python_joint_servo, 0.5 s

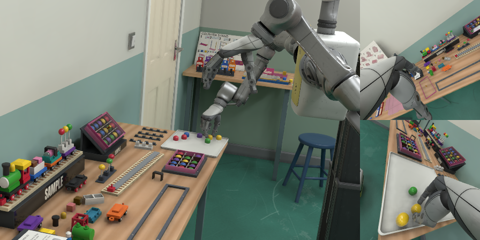R joints 40 87 -104 93 20 20 39, 441 -516 27, 0 0 -100, 66 75 0, 13, tips 15 29 134, 17 70 135, 6 47 80, -10 43 71. L joints -28 77 70 133 95 -96 26, 349 540 506, 0 0 -100, -100 0 0, 104, tips 9 10 133, 25 -112 135, 6 -113 135, -11 -113 131. Torso joints 835. Base. Camera 324 1904 802, 11 -95 -28, -99 -13 8
right.servo_j([0.704, 1.516, -1.813, 1.621, 0.353, 0.356, 0.679])
right.gripper.move(0.013)
right.move_thumb(0.015, 0.029, 0.134)
right.move_index(0.017, 0.070, 0.135)
right.move_middle(0.006, 0.047, 0.080)
right.move_ring(-0.010, 0.043, 0.071)
left.servo_j([-0.480, 1.338, 1.227, 2.319, 1.667, -1.671, 0.456])
left.gripper.move(0.104)
left.move_thumb(0.009, 0.010, 0.133)
left.move_index(0.025, -0.112, 0.135)
left.move_middle(0.006, -0.113, 0.135)
left.move_ring(-0.011, -0.113, 0.131)
torso.move(0.835)
base.move(0.000, 0.000, 0.000)

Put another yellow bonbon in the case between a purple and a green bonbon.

right.servo_j([0.716, 1.527, -1.819, 1.634, 0.345, 0.353, 0.689])
right.gripper.move(0.000)
right.move_thumb(0.015, 0.036, 0.132)
right.move_index(0.017, 0.063, 0.133)
right.move_middle(0.006, 0.047, 0.076)
right.move_ring(-0.010, 0.043, 0.068)
